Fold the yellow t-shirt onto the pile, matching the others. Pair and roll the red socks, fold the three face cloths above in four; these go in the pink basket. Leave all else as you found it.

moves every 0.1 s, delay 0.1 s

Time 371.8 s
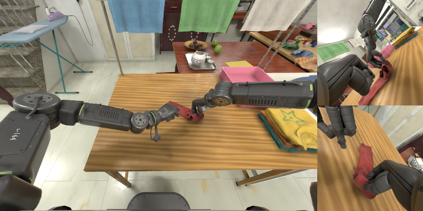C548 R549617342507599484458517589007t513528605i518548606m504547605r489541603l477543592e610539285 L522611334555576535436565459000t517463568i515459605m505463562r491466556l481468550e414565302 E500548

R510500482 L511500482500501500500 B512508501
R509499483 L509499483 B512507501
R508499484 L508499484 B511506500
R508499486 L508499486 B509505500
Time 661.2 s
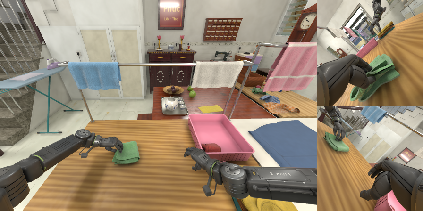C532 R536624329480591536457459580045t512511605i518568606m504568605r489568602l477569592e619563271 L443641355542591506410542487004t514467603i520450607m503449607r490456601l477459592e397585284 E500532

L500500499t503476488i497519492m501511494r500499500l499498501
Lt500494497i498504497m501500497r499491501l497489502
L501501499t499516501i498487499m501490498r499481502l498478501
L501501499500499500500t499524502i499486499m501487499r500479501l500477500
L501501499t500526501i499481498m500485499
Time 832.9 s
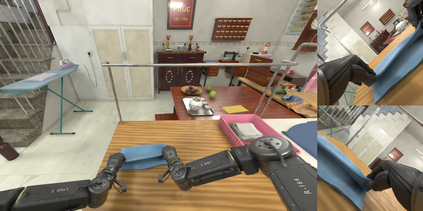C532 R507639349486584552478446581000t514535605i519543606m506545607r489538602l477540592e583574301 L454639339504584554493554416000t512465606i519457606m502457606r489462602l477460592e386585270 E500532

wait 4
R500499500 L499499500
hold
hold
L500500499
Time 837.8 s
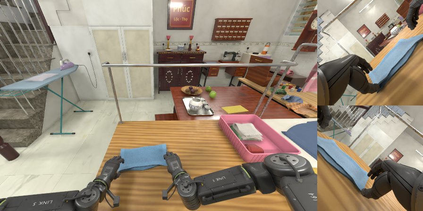C532 R511637335485584551476446581035t513516604i518563605m503564605r490563602l476565592e592583293 L454635328508586550485551415038t513486605i517435605m503435605r489435602l477433592e381582263 E500532

R515482490497497500500 L514469512491516502500
R516482492498497499500 L516472514491517502500
R516484493498496499500 L517477514491517502500e502476516
R515487494498496499500 L518483514492517503500
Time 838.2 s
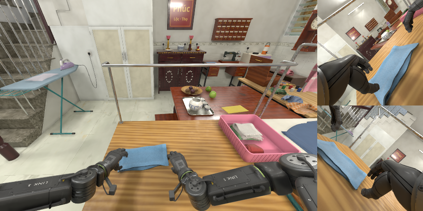C532 R515632332484586548473449582035t513516604i518563605m503564605r490563602l476565592e599579290 L459627332513591539469542415038t513486605i517435605m503435605r489435602l477433592e379574264 E500532

R515489495498497499500e516484491 L519488513493517504500
R515491495498497499500e516485490 L519492513494517505500
R515492496e515486490 L520494512494517505500
R515493496498497500500 L521494513494517505500
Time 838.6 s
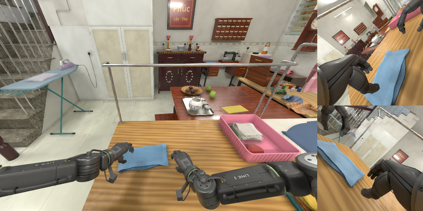C532 R520629331483587546469451582035t513516604i518563605m503564605r490563602l476565592e604574287 L464623336516594529452533419038t513486605i517435605m503435605r489435602l477433592e381568270 E500532

R514493497498497500500 L523494513494517505500
R515494497498497499500 L524495514495517505500
R515494497498497499500 L525496514495517505500
R515494497 L525496514495517505500
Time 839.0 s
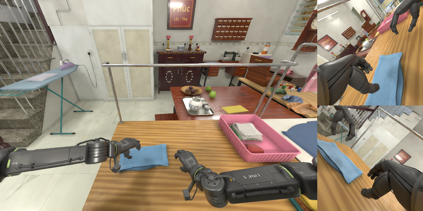C532 R524627330482588544466453582035t513516604i518563605m503564605r490563602l476565592e609570283 L471622340515597520436525427038t513486605i517435605m503435605r489435602l477433592e386562279 E500532

R514495497498497500500 L526496513494518505500
R514495498499497499500 L526496513494518505500
R514496498499497499500 L526497514495517505500e544460532
R514496498498497499500 L525497515495516506500e540475527
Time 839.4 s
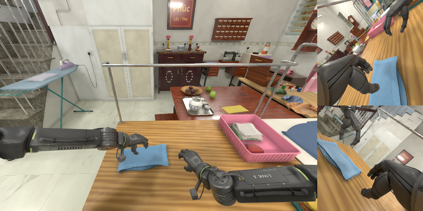C532 R529625329482589542464455581035t513516604i518563605m503564605r490563602l476565592e613568279 L479622344513599511422517440038t513486605i517435605m503435605r489435602l477433592e396551289 E500532

R514497498 L525497515496516506500
R513497498498497499500 L527499513496516506500
R513497498 L528502510496517507500
R512497498499498499500 L529505509496517508500
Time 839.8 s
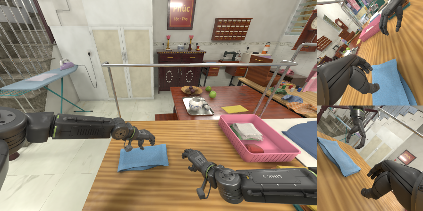C532 R533625329481590539461457581035t513516604i518563605m503564605r490563602l476565592e617565274 L487622349507600505412508454038t513486605i517435605m503435605r489435602l477433592e407546297 E500532

R512497498499498500500 L529508509497517509500
R512497498499498500500 L529511509497516509500
R512497498499498500500 L529514509497516509500
R512498499499498499500 L530516509497516509500
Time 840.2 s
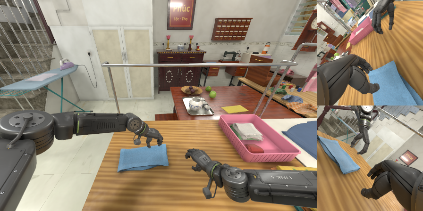C532 R537624328481591538459458581035t513516604i518563605m503564605r490563602l476565592e619564270 L495624352498600501405498470038t513486605i517435605m503435605r489435602l477433592e417553303 E500532

R511498499499498499500 L529517509498516509500
R510499499499498499500 L526516507498514507500
R508499499 L521513505499511506500
R505499499499499500500 L513509502
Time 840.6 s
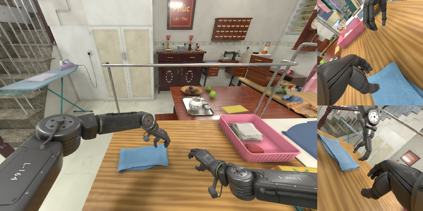C532 R540624328481591536457459580035t513516604i518563605m503564605r490563602l476565592e621562266 L503630355489599498402488486038t513486605i517435605m503435605r489435602l477433592e431559308 E500532

hold
hold
L499499499500501500500
L499499499
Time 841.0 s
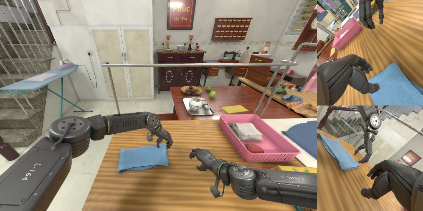C532 R541624328480591536456459580035t513516604i518563605m503564605r490563602l476565592e622562264 L506631355486599499401486490038t513486605i517435605m503435605r489435602l477433592e436562309 E500532

hold
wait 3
R498499498 L498499499
R497499498
hold
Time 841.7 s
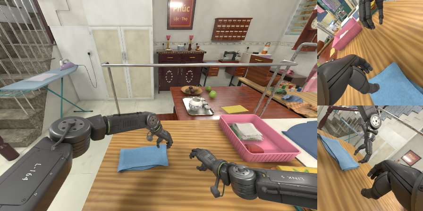C532 R541624328480591536456459580035t513516604i518563605m503564605r490563602l476565592e622562264 L506631355486599499401486491038t513486605i517435605m503435605r489435602l477433592e437562308 E500532

hold
hold
hold
L499502498e503500501
Re499497504 L500505498500500501500e506500500
